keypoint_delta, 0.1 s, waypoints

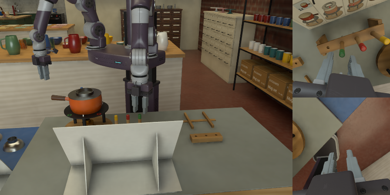R -564 407 1283, 0 100 0, -87 0 49, 25. L -28 438 924, 0 100 1, -92 0 40, 34. Base. Camera 645, 0 38 92, 100 1 0

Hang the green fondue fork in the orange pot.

R500500500 L500541501 B500500499
